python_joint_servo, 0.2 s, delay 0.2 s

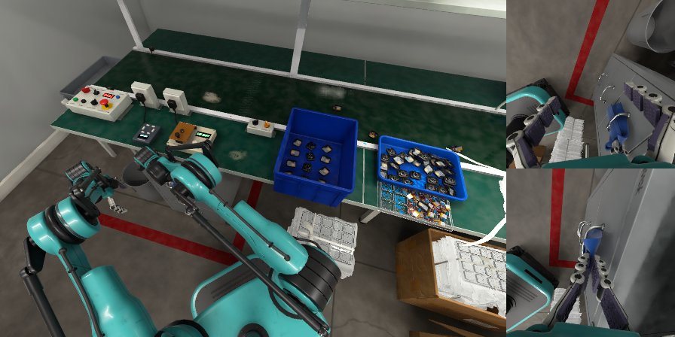R joints -23 77 130 -9 85 -21, 706 63 593, 13 -11 -99, 68 -71 17, 5. L joints 11 76 130 7 93 -112, 707 281 596, -3 -14 -99, 98 -18 0, 116. Torso joints 30. Camera 38 -32 1524, 48 -27 -84, -48 -88 0
right.servo_j([-0.396, 1.337, 2.272, -0.149, 1.489, -0.364])
right.gripper.move(0.005)
left.servo_j([0.199, 1.328, 2.266, 0.131, 1.621, -1.949])
left.gripper.move(0.116)
torso.move(0.030)

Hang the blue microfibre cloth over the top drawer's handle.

right.servo_j([-0.388, 1.331, 2.310, -0.005, 1.506, -0.381])
right.gripper.move(0.000)
